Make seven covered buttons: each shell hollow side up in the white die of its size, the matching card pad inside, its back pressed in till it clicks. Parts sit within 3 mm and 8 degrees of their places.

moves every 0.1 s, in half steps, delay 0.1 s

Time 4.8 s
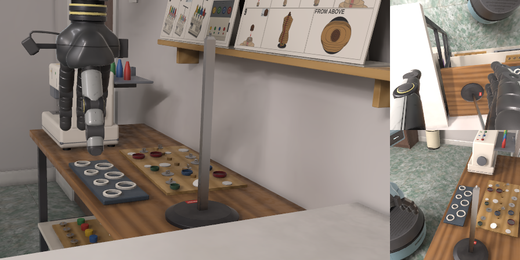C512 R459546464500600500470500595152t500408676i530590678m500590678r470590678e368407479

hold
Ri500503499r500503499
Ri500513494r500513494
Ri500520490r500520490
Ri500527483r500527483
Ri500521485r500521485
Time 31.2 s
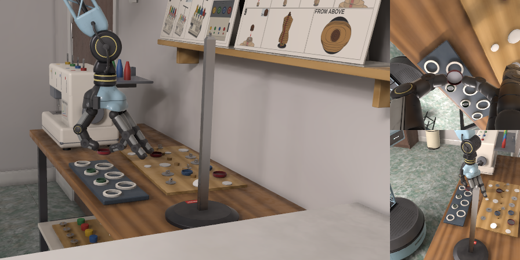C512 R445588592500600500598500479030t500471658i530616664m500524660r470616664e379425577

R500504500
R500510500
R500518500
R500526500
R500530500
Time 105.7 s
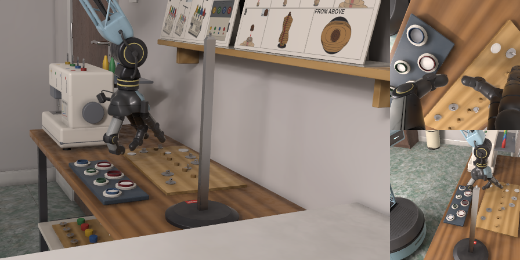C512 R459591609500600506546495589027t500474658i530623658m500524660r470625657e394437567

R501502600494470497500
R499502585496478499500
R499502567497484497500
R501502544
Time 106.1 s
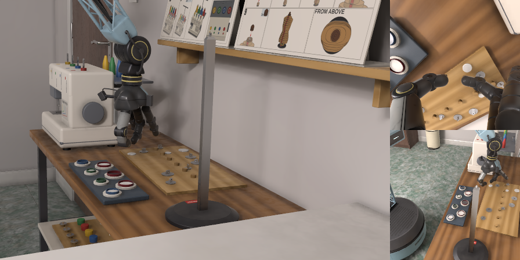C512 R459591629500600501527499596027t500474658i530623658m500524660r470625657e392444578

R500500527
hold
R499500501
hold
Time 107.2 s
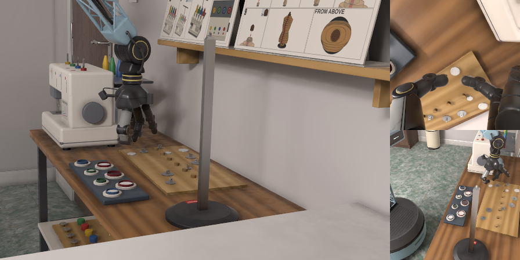C512 R459592634501600501525499597027t500474658i530623658m500524660r470625657e392445580

R501518501
R501524501
R500528500
R500526500
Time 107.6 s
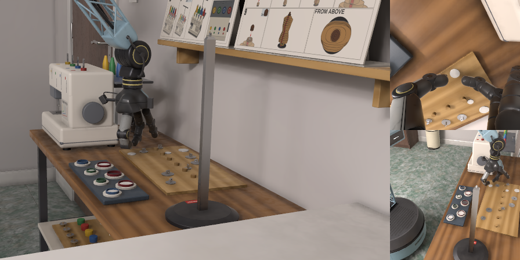C512 R459597635501600501525499597027t500474658i530623658m500524660r470625657e393449581

R501522501
R501514501
R500508500
hold
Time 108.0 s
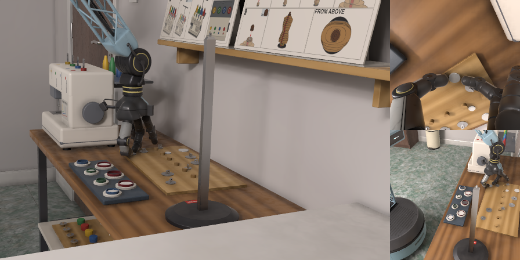C512 R459600635501600501525499597027t500474658i530623658m500524660r470625657e394451582

hold
Rt500503500m500497500
Rt500505500m500495500
hold
Rm500495500
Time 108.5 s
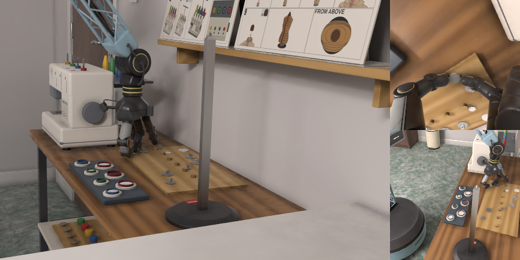C512 R459600635501600501525499597019t500478657i530623658m500520660r470625657e394451582

Rt500503500m500495500
Rt500498500i500501499m500499500r500498502
Ri500499500r500497503
Rm500500499r500496503
Rt500501500m500499499
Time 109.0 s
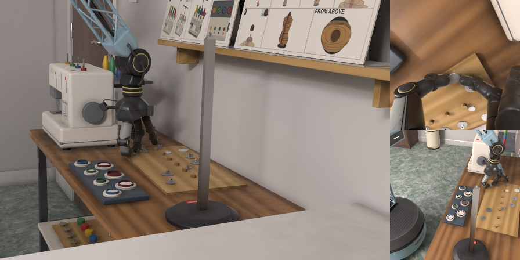C512 R459600635501600501525499597019t500477657i530619662m500519660r470622659e394451582

Ri500503498r500498501
Rr500499501
R500498500
R500490500
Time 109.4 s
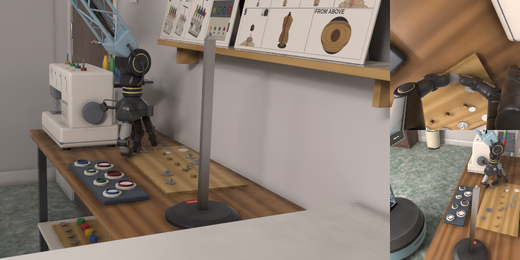C512 R459600635501600501525499597018t500477657i530621661m500519660r470620661e394451582

R499476499
R499458499500498500500i500499500m500498500
R489448485500496500500
R473450465500494500500i500498501
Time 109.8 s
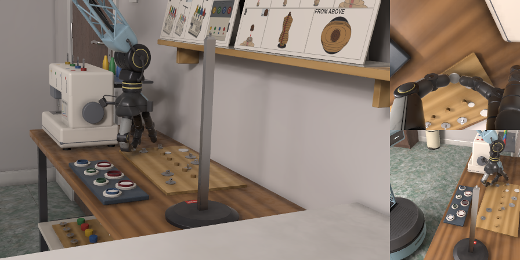C512 R458593634501600501524499597018t500477658i530620661m500519660r470620661e392445580

R456462444501494501500
R444480428500492500500
R437496418499492501500
R435500417499492501500
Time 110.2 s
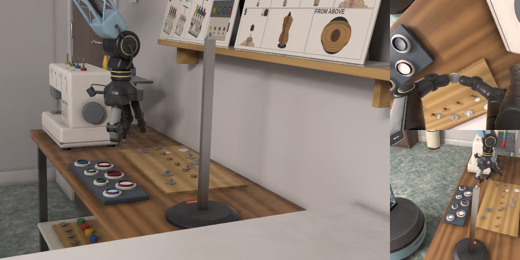C512 R447588619501600501518498598018t500477658i530619661m500518660r470620661e387431571

R438502420499492501500
R441502425499492501500
R450502436499494501500
R458502448499496501500
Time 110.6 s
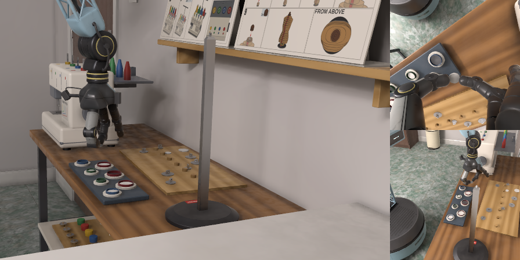C512 R435588604501600501513498599018t500477658i530619661m500518660r470619661e384422563

R470500462
R480500477
R491500486
hold
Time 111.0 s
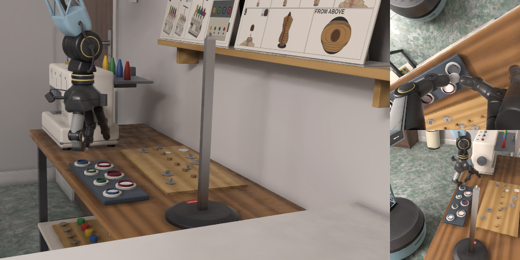C512 R430589597501600501512499599018t500477658i530619661m500518660r470619661e383420561

hold
hold
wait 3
R500504500
R500508500
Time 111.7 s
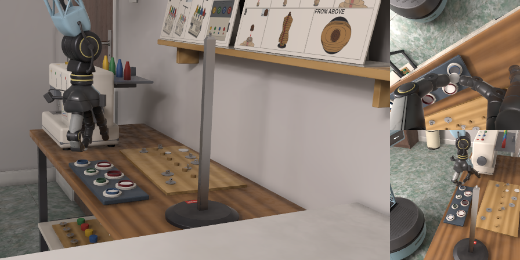C512 R429589597501600501512499599018t500477658i530619661m500518660r470619661e383420561

R500516500
R499522501
R499526501
R499526501
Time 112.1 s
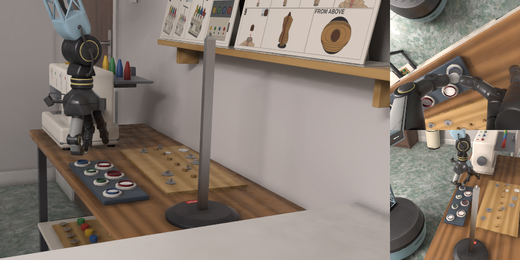C512 R429593597501600501512499599018t500477658i530619661m500518660r470619661e385423563

R500518500
R500510500
hold
hold
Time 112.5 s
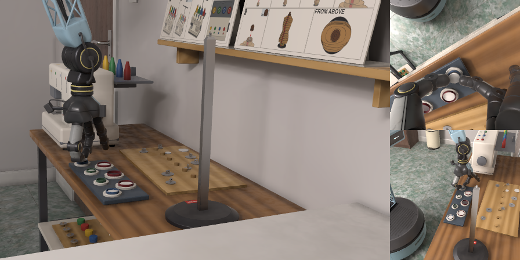C512 R429596597501600501512499599018t500477658i530619661m500518660r470619661e387425564

hold
R500502500m500499500
Rt500501500m500499500
Rt500499500m500501500
R499496499
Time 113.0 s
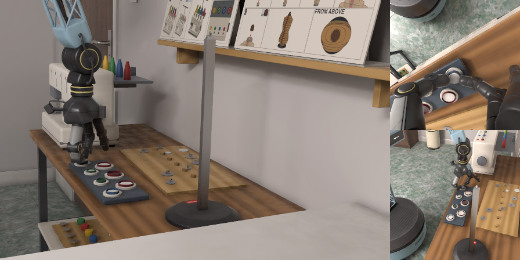C512 R429596597501600501512499599018t500477658i530619661m500519660r470619661e387425564

R499488499t500498500m500502500
R501480501500498500500i500502498m500503500r500502498
R515472511501496499500t500499500i500504497r500504497
R531468523501494499500i500504497r500504497
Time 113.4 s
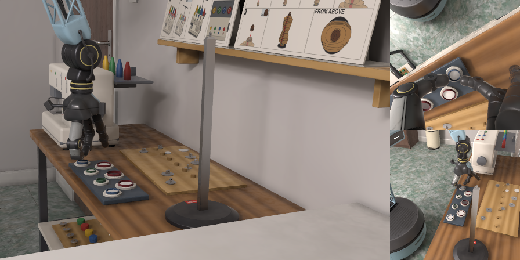C512 R430592598501600501510499599023t500475658i530621660m500521660r470621660e385423562

R553476540501490496500i500503498r500503498
R571490556501484493500r500501499e512524519
R581502565502480491500i500501499e520538523
R586506569504476490500r500502498e524544521
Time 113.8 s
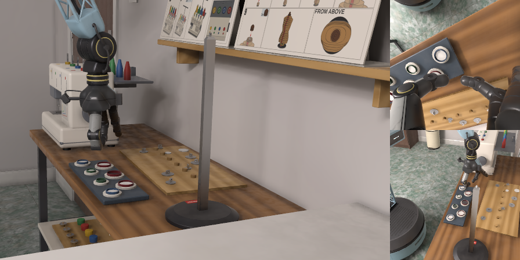C512 R447590611506600503497497600023t500475658i530624657m500522660r470623659e388427565

R588504569504474487500
R588504569504474487500
R587506568502474486500
R588508566502474486500
